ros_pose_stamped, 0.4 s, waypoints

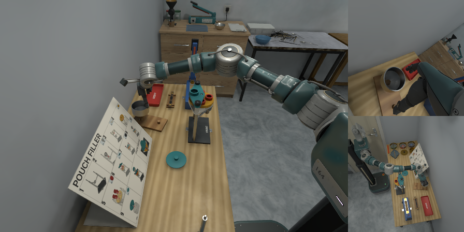R 644 -542 169, -2 -1 -100, 33 -94 0, 96, tips 15 -12 123, 24 106 124, 6 107 125, -10 40 66, -22 39 59. Base. Camera 516 251 734, -3 -76 -65, -100 3 0
pose: {position: {x: 0.6436, y: -0.5416, z: 0.1689}, orientation: {x: 0.986, y: 0.168, z: -0.010, w: 0.003}}
gripper: {position: 0.0960}
thumb: {thumb_x: 0.0148, thumb_y: -0.0123, thumb_z: 0.1229}
index: {index_x: 0.0235, index_y: 0.1059, index_z: 0.1241}
middle: {middle_x: 0.0064, middle_y: 0.1066, middle_z: 0.1249}
ring: {ring_x: -0.0097, ring_y: 0.0403, ring_z: 0.0659}
little: {little_x: -0.0216, little_y: 0.0392, little_z: 0.0592}
base: {forward: 0.0000, left: 0.0000, turn_left: 0.000}

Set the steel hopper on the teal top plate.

pose: {position: {x: 0.6668, y: -0.5683, z: 0.1569}, orientation: {x: 0.965, y: 0.261, z: -0.004, w: 0.007}}
thumb: {thumb_x: 0.0148, thumb_y: -0.0116, thumb_z: 0.1231}
index: {index_x: 0.0234, index_y: 0.1050, index_z: 0.1243}
middle: {middle_x: 0.0062, middle_y: 0.1064, middle_z: 0.1247}
ring: {ring_x: -0.0097, ring_y: 0.0403, ring_z: 0.0657}
little: {little_x: -0.0211, little_y: 0.0390, little_z: 0.0583}
base: {forward: 0.0002, left: -0.0005, turn_left: 0.000}
